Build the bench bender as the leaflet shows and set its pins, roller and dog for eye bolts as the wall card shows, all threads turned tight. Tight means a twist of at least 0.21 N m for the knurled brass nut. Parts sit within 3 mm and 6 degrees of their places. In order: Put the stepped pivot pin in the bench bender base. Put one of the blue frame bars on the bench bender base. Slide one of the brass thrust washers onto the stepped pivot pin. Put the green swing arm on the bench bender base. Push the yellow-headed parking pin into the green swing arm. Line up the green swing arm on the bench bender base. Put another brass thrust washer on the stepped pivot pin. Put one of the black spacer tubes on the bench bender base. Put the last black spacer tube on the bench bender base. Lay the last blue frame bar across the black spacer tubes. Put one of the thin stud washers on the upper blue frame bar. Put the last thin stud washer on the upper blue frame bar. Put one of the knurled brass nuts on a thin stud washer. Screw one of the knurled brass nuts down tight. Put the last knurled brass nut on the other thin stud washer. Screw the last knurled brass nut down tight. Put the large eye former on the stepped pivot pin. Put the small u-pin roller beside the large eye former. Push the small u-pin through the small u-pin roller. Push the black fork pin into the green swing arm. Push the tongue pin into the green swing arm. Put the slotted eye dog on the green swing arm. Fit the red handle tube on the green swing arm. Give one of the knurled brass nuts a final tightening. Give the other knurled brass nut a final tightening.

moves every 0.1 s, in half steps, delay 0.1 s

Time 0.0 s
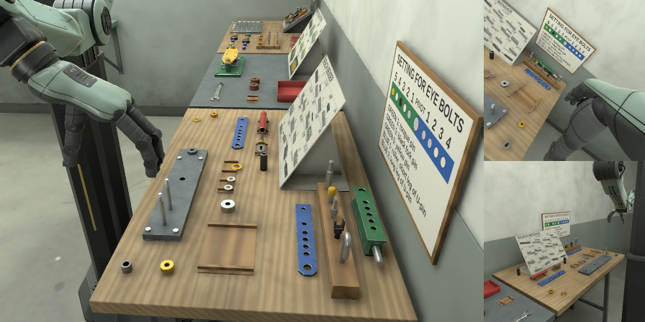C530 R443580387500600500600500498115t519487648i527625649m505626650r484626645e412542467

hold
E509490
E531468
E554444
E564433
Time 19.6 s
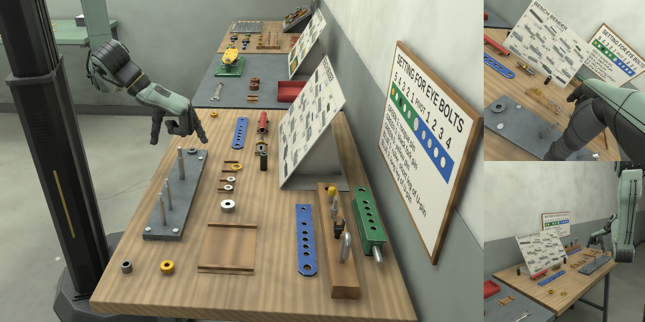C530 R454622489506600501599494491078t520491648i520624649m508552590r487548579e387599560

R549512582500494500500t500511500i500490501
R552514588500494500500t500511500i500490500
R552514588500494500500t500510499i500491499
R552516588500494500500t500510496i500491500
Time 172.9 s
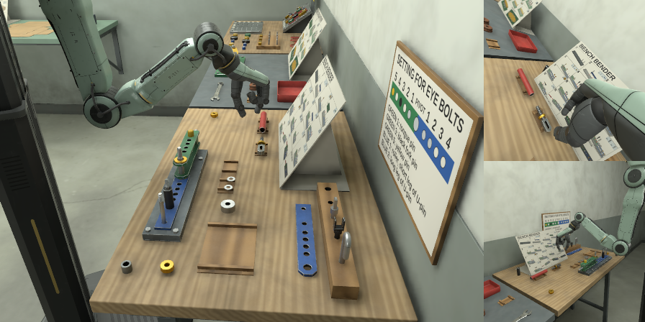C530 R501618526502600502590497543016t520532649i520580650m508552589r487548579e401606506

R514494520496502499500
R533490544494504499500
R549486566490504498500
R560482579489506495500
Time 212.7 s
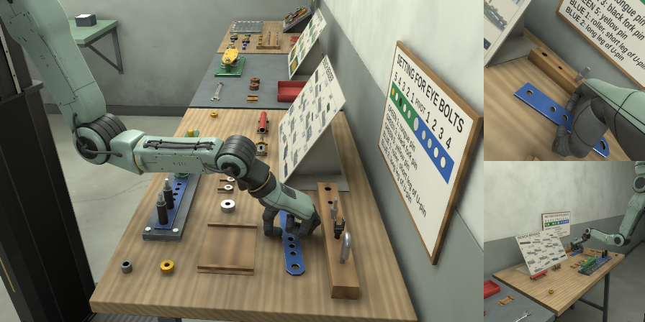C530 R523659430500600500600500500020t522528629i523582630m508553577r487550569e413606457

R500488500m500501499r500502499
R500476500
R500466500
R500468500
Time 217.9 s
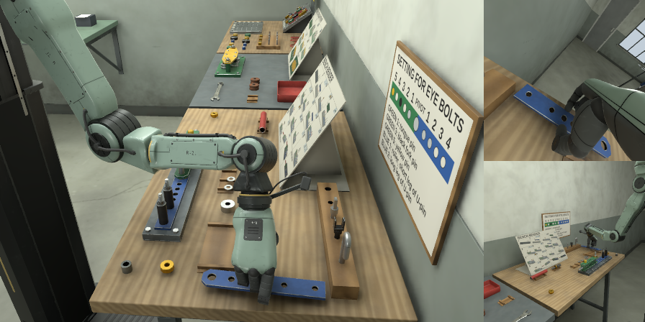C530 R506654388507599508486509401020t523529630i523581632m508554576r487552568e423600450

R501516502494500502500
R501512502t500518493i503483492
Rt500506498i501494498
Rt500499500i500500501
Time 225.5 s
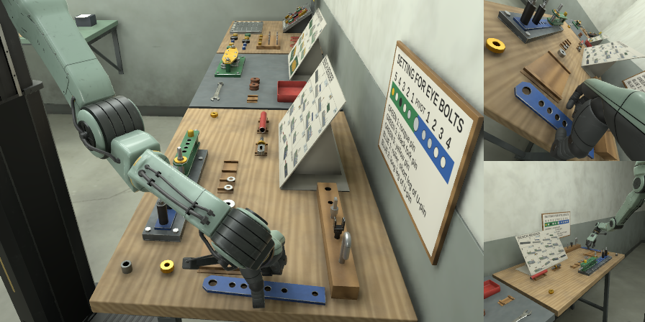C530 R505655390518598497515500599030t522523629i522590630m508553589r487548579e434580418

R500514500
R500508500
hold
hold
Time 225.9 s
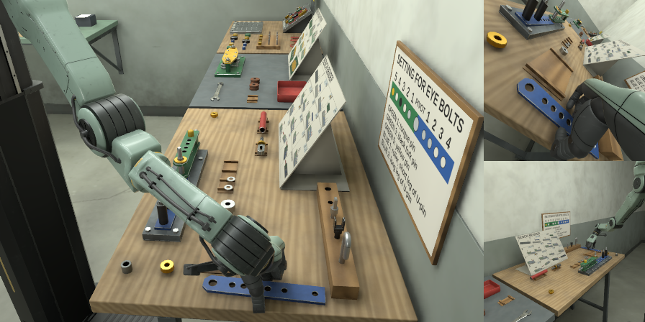C530 R505658390519598497515500599030t522523629i522590630m508553589r487548579e435579417

hold
R500502500
R500504500t500501500i500498501
Rt500505500i500495501
hold
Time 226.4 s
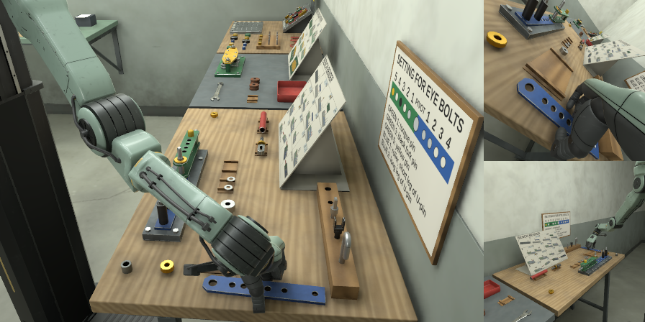C530 R505658390519598498515500599029t522523629i522589630m508553589r487548579e435579417

Ri500495500
R499504498t500499500i501495500
R499504498
R500504500i500496501
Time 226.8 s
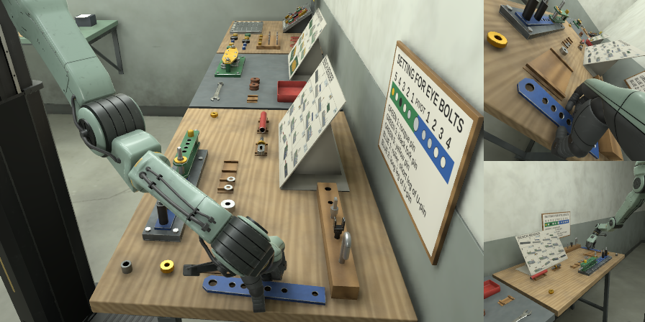C530 R505658390519598498515499599024t522525629i523583630m508553589r487548579e435579417

Ri500496501
Ri500496501
Rt500501500i500500501
Rt501509498i501493497m500500498r500500499
Rt502518495i503485493m500500496r500500496
R499504498t502523492i504480490
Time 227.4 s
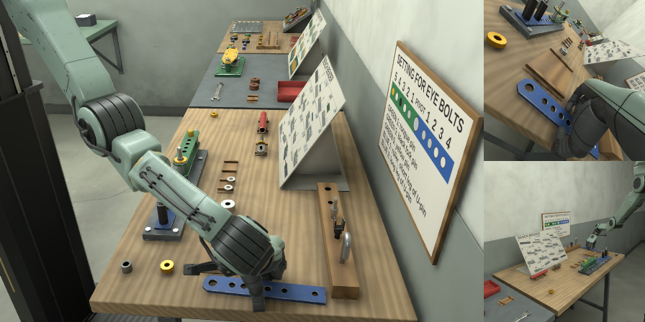C530 R505658390519598498515500599021t522526629i523580630m508553588r487548579e435579417

Rm500500496r500500496
Rt502523491i504477489m500500496r500500497
Rm500500496r500500497
Rm500500496r500500497
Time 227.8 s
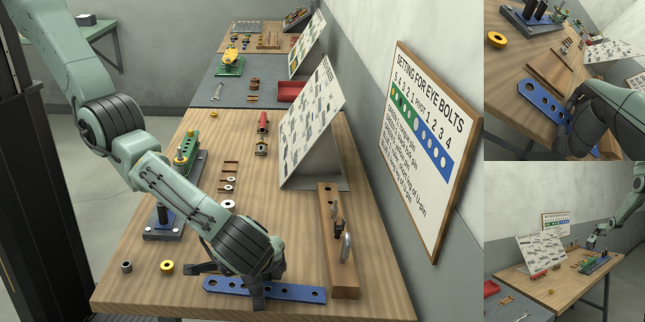C530 R505658389519598497515500599020t522528629i524581630m508553583r487548574e435579417

R499504503m500500496r500501497
R499496503
R499486503500500500500m500500497r500501497
R500474500t502521491i504479489m500501497
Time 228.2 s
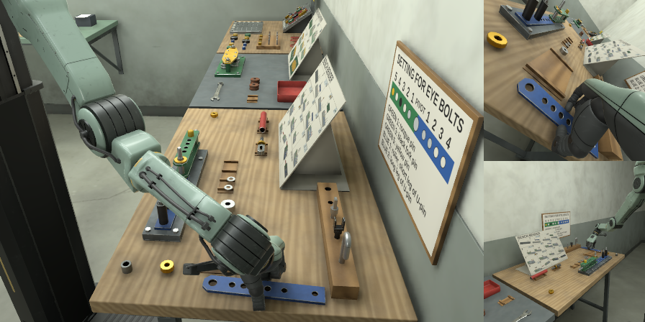C530 R505658390518598497515500599020t523528630i523580631m508553578r487549571e434580418

R502466499i504479489r500501498
R500466500t501523489i504478488r499502499
R500476500i502478488
R500488500r500501499
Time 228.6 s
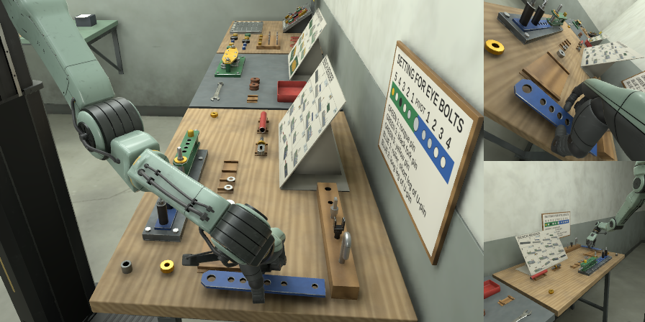C530 R505652390519598497515500599020t523528630i527580631m508554576r487551568e433581419

hold
hold
R493490507500510500500
R487484513500520500500
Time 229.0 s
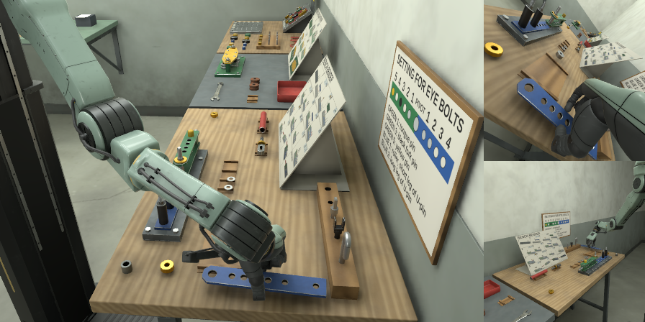C530 R505651390518598497516500599020t523528631i523580631m508554576r487552567e432583420

R480482517498526501500
R476478522498530501500
R476476525498534501500
R476474525500536500500
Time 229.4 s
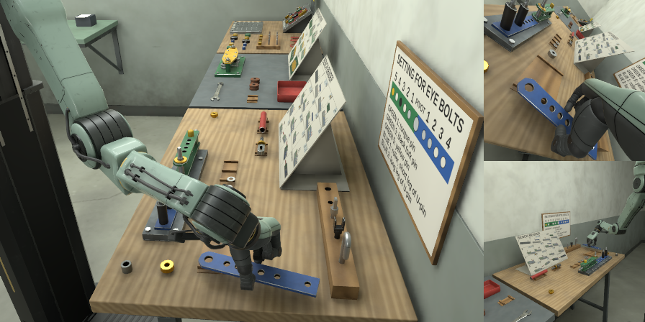C530 R500647394516598492537501593020t524528631i523580631m508554576r487552567e422594429

R476474525500536500500
R476476525498536501500
R477476527498538501500
R477474527498538501500
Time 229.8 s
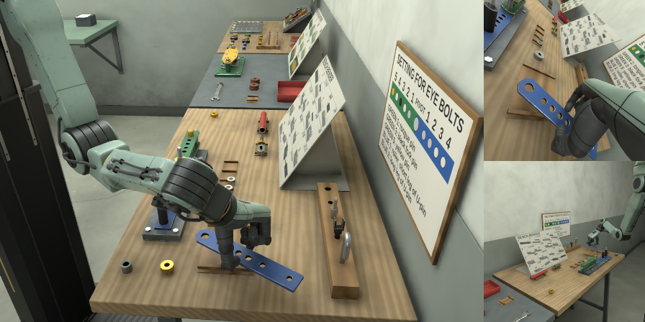C530 R495642399513598487562502578020t524528631i523580631m508554576r487552567e411602440

R476474525499536503500
R476474525501536502500
R476476525500538500500
R476476525498536501500
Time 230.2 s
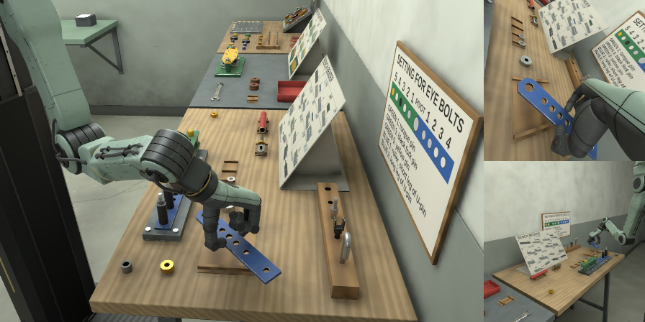C530 R489637405507598484582503557020t524528631i523580631m508554576r487552567e403607449

R476476525498536501500
R477474524498536501500
R476476525499536503500
R476476525499538503500
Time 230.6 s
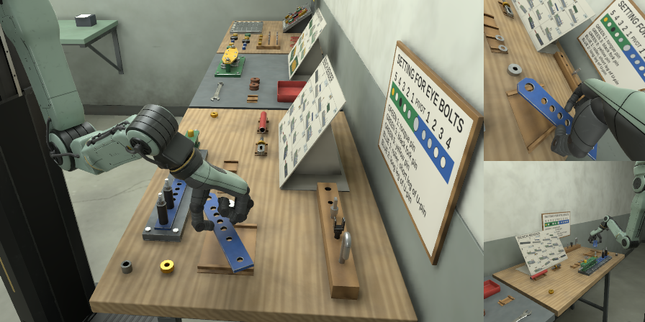C530 R484632410501598482595505531020t524528631i523580631m508554576r487552567e395610458

R476476525498538501500
R476474525498536501500
R476474525499536503500
R477474524499536503500
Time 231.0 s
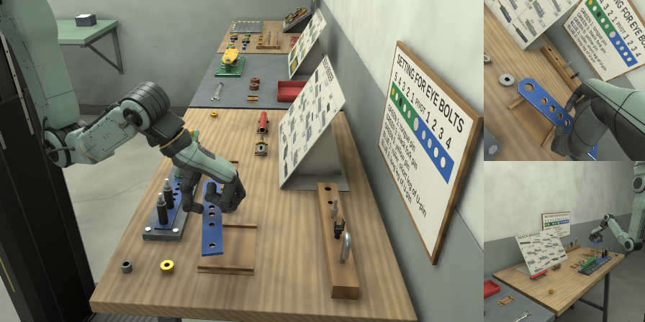C530 R479628415496598481600506506020t524528631i523580631m508554576r487552567e390611463

R479476523498536501500
R479476523498536501500
R480478520498530501500
R482482516501524502500t500523488i504478489
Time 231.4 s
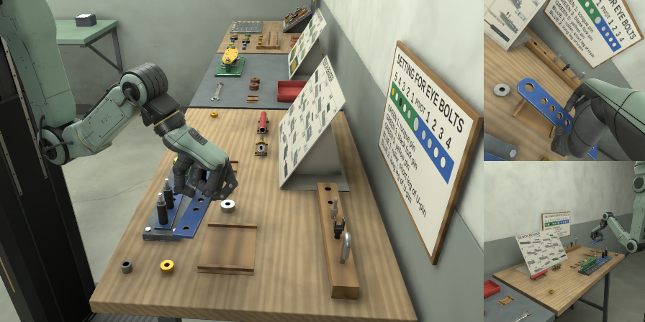C530 R473622421489598483596506474020t524528631i523580631m508554576r487552567e385611467

R489486512501518502500
R493490507498512501500
hold
hold
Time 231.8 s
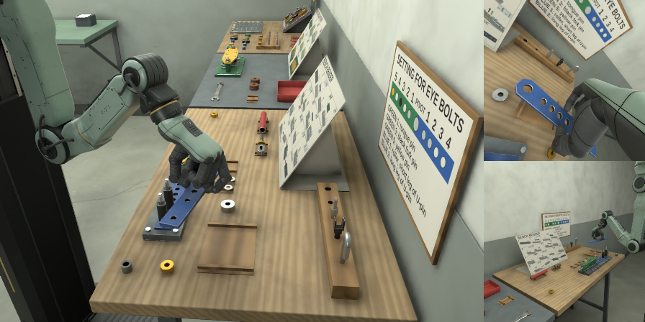C530 R471620423487598484593507463020t523528631i525580632m508554576r487552567e385611468

R500496500501500502500 B500500501
B495500507
B485500519
R497496502 B473499533
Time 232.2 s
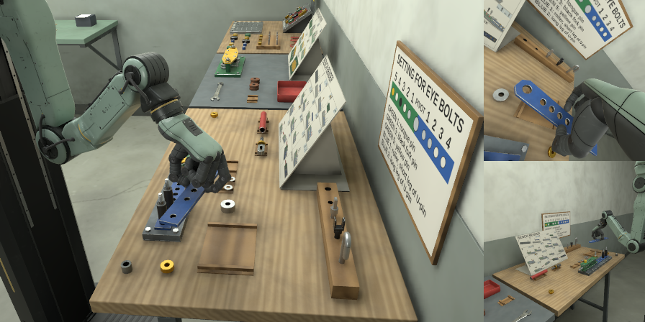C530 R470621425486598484593508464020t522528631i525580632m508554576r487552567e383611469

B464499544
R492492507 B458498550
B457498552
B460498548
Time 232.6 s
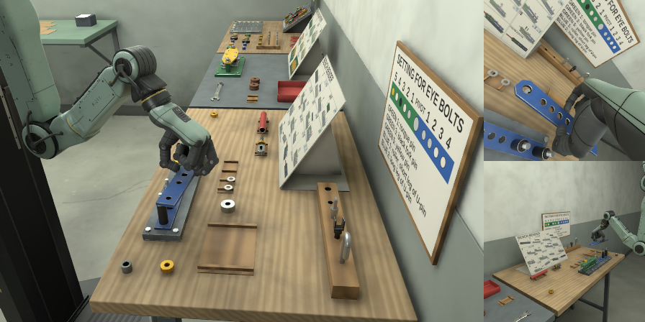C530 R462620443488598483597508475020t522529631i525581632m508554576r487552567e372611475

B467499540
B477499528
B489500514
R503498497
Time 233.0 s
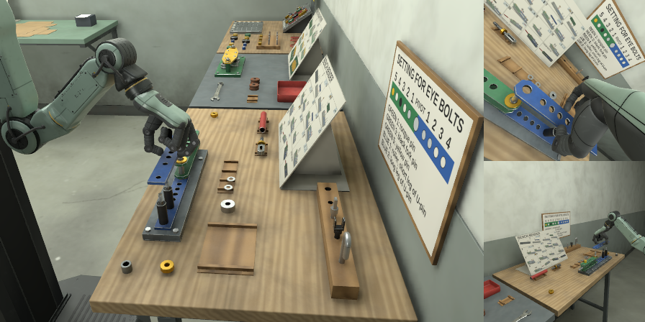C530 R450620461491598481599507488020t522529631i525581632m508554576r487552567e357611481

R505500496
hold
hold
hold
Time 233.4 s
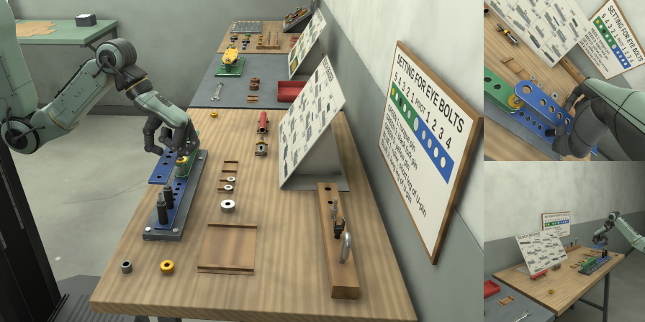C530 R451621460490598481599508488020t522529631i525581632m508554576r487552567e357611481

hold
hold
R502508499
R499518498
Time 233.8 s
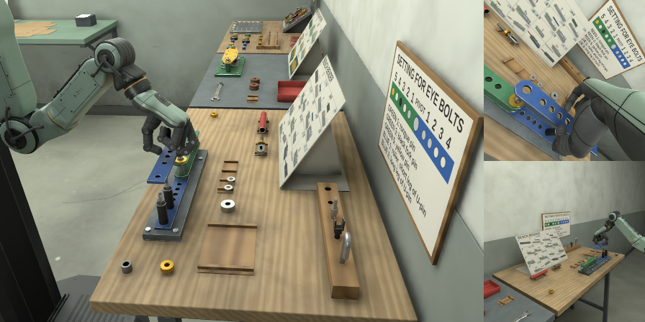C530 R450620461490598481599507488020t522529631i525581632m508554576r487552567e357611481

R497518499
R499510498
R500504500
Rt503522488
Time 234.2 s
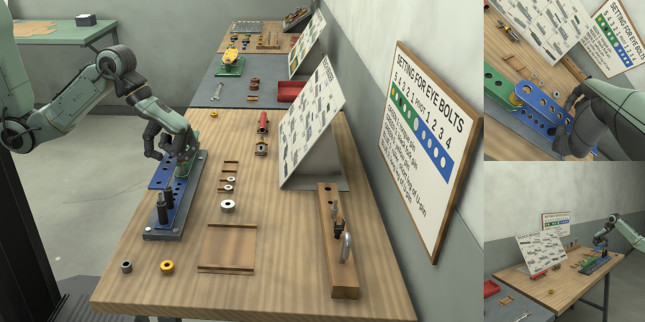C530 R450624460490598481599508488020t522529631i525581632m508554576r487552567e354611482

hold
hold
hold
hold
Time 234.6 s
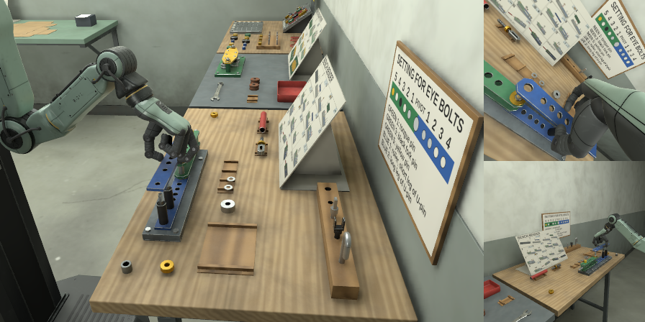C530 R451625460490598481599508488020t524529631i525581632m508554576r487552567e354611482

hold
R500498500502500499500
R500504500
R500508500502498499500
R498508501
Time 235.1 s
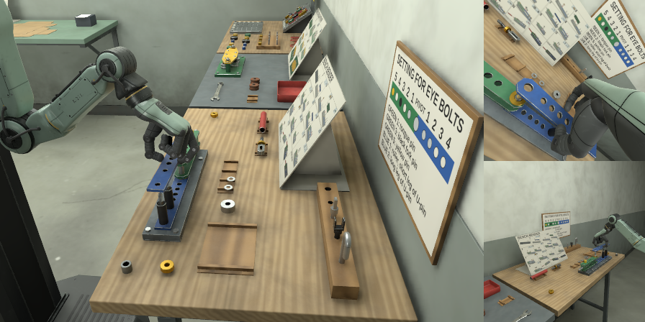C530 R451626460491598482599507488020t524529631i525581632m508554576r487552567e353611482

R498508501
R500508500
R500508500
R498508501
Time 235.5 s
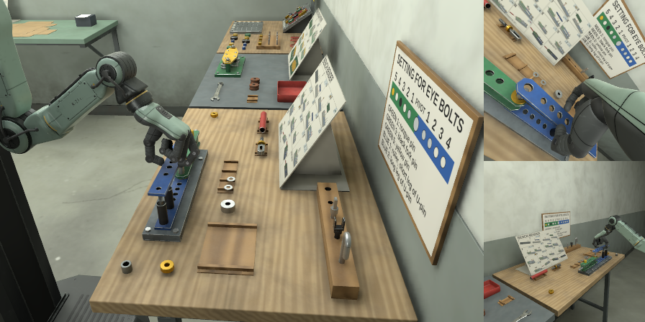C530 R451628460491598482599507489020t524529631i525581632m508554576r487552567e352611482

R498508501
R500506500
R500506500
R500506500
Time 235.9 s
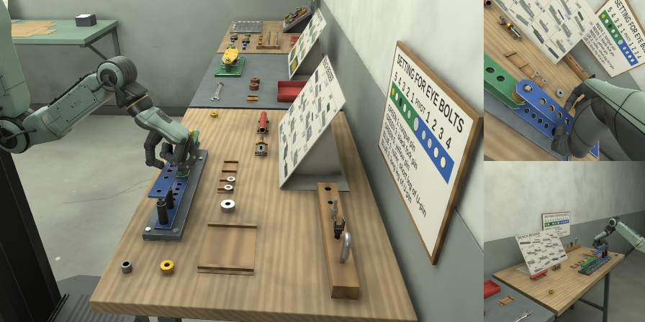C530 R451630460491598482599507489020t524529631i525581632m508554576r487552567e351611482

hold
hold
hold
R500504500
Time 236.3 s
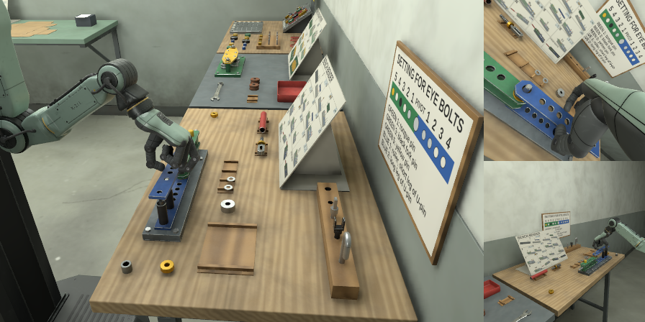C530 R451632460491598482599507489020t524529630i525581632m508554576r487552567e350611482

R500510500
R500510500
R500510500t501517492i501482492
R500506500t500506498i500494498
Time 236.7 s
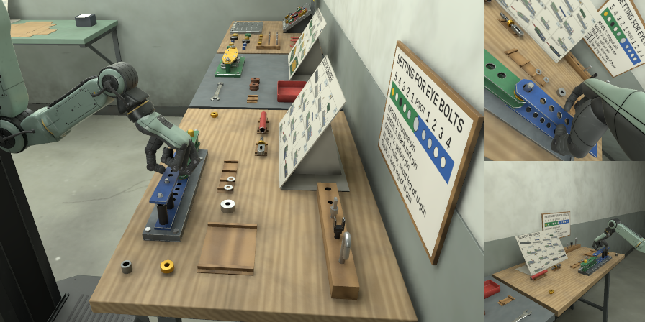C530 R451634460491598483599507489020t524529630i525581632m508554576r487552567e349611483

Rt500499500i501500500
Ri500501500
Rt500498500i500503500
Rt499496499i498506499m500499505r500498504
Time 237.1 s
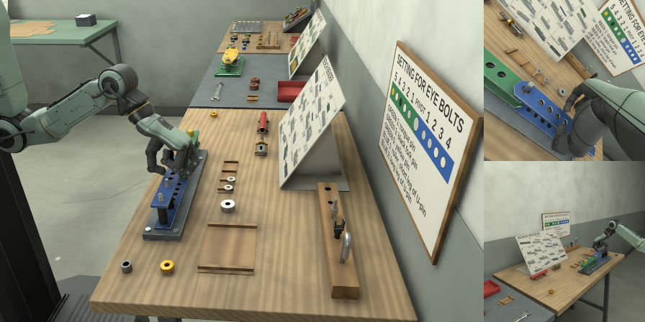C530 R451634460491598482599507489020t524528630i525581632m508554576r487552567e349611483

Rt499494500i498507499m500499507r500499506
Rt499495499i498507499m500500507r500499506
Rt499498499i498504499m500500507r500499507
Rm500500506r500499506
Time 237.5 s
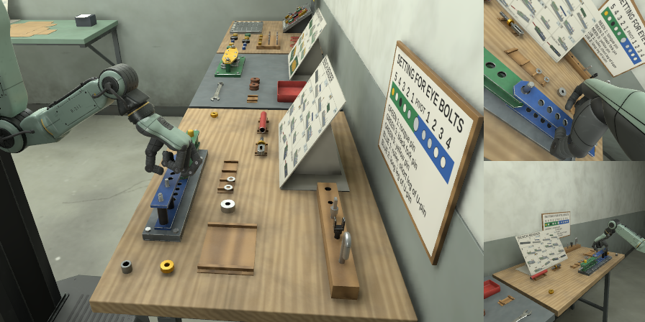C530 R451635460491598482599507489028t523523630i523588631m508553582r487550573e349611483

Rm500499505r500499505
hold
Rm500500502
Rm500500501
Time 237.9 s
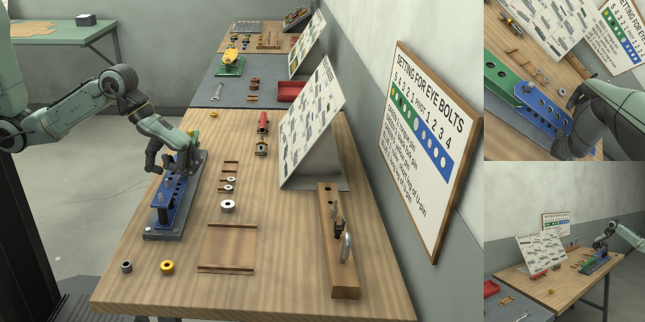C530 R451635460491598482599507489028t522523629i522589630m508553590r487549579e349611483

hold
R500496500t500501500i500498500
R508482504502504499500t500504500i501495500
R519468508504510499500t500505500
R538468515505520496500t500505500i501496500
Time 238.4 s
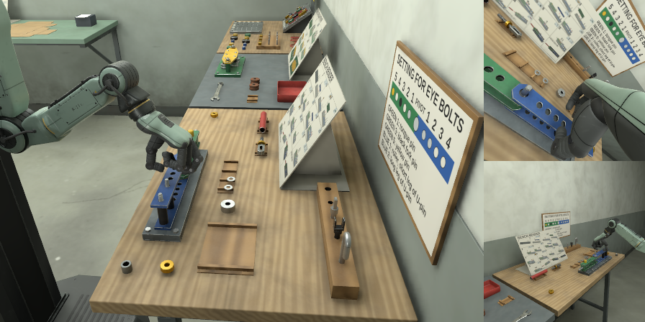C530 R453631461491598484599507485023t522526629i523585630m508552590r487549579e352611482

R555474522506530494500t500504499i500496499m500500499r500500499
R561482527508532493500t500499500i500499500m500501500r500500501
R561490527508532493500t500499500m500500501
R561514527508534493500t500506498i501493498m500500498r500500499
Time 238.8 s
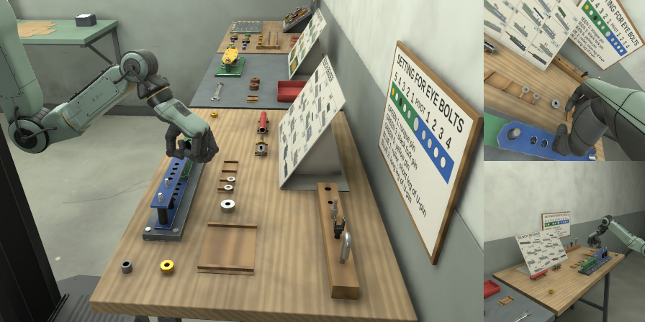C530 R464627466492599491594504466020t522529628i523583630m508553589r487549579e362611481

R561540527508534491500t500501500i500500501m500499500r500499500
R558558525506532492500i500501501
R554564525506530492500i499504501m500500501r500500501
R545558522506524492500
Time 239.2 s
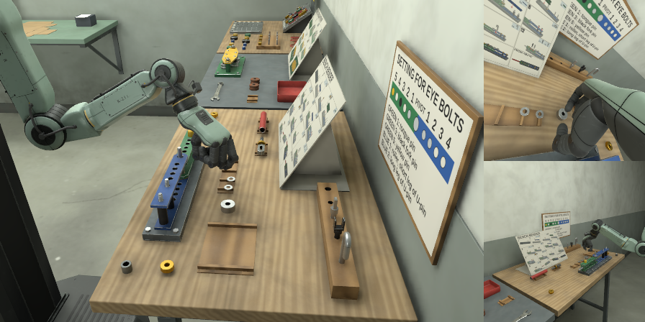C530 R477637472496600498582502443018t522530628i523582631m508552589r487548580e371610483

R532548515504518492500
R515536508
R503526503
R499514498499500498500
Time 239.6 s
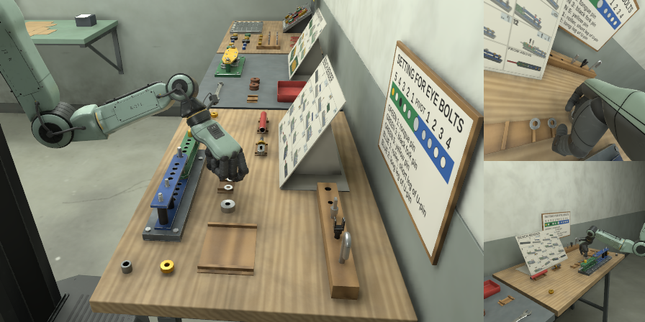C530 R484646475499600500575501434019t522529628i523583630m508552589r487548580e375609484

hold
hold
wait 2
R504514505
R507530510
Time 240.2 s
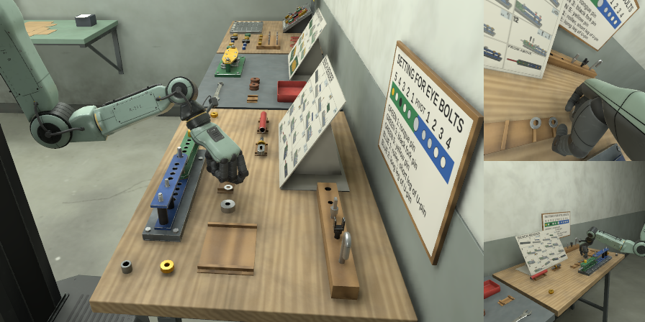C530 R484648475500600500575500434019t522529628i523583630m508552589r487548580e374609484

R505532509
R504528507
R501524504
R500518500
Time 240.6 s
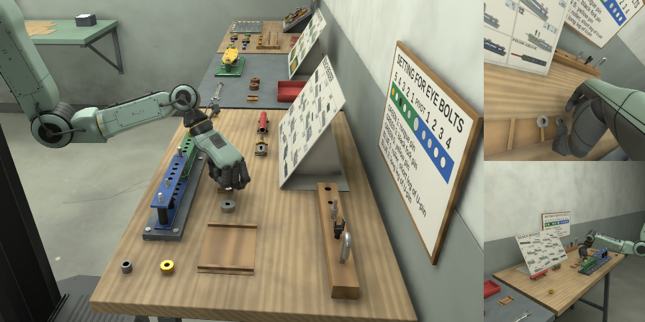C530 R485655477500600500575500434019t522529628i523583630m508552589r487548580e374609484

hold
R500502500
Rt500501500i500499500
Rt500505500i501495500
hold
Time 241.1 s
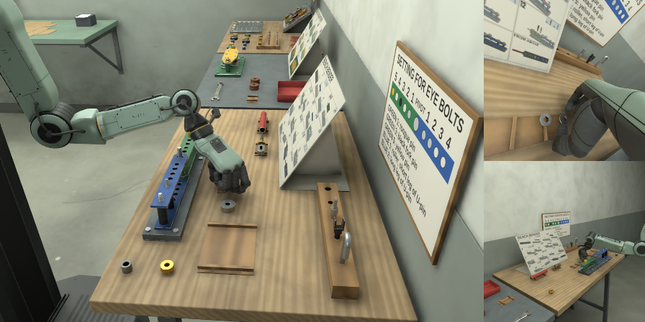C530 R485656477500600500575500434019t522530629i523582630m508552589r487548580e374609484

Ri501495500
Rt500502500i500495500
Ri500495500
Rt500502500i500495500
